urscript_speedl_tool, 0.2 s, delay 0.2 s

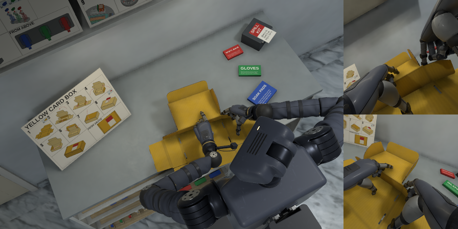R 130 1620 675, -31 91 -27, -54 6 84, 73, tips 15 -12 123, 15 107 123, 6 43 75, -10 40 66, -21 39 60. L 17 1634 679, -6 81 59, 28 58 -77, 79, tips 15 19 118, 16 -105 123, 6 -44 75, -10 -40 66, -21 -39 59. Base. Camera 2530, -8 91 41, 100 9 0

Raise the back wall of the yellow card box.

speedl(in_tool([0.000, 0.000, 0.000, 0.00, 0.00, 0.00]), a=5) # right
rq_move(103) # right
set_thumb([0.000, 0.000, 0.000]) # right
set_index([0.000, 0.000, 0.000]) # right
set_middle([0.000, 0.000, 0.000]) # right
set_ring([0.000, 0.000, 0.000]) # right
set_little([0.000, 0.000, 0.000]) # right
speedl(in_tool([0.000, 0.000, 0.000, 0.00, 0.00, 0.00]), a=5) # left
rq_move(90) # left
set_thumb([0.000, 0.000, 0.000]) # left
set_index([-0.001, 0.013, 0.008]) # left
set_middle([0.000, 0.000, 0.000]) # left
set_ring([0.000, 0.000, 0.000]) # left
set_little([0.000, 0.000, 0.000]) # left
set_base([0.000, 0.000, 0.00])
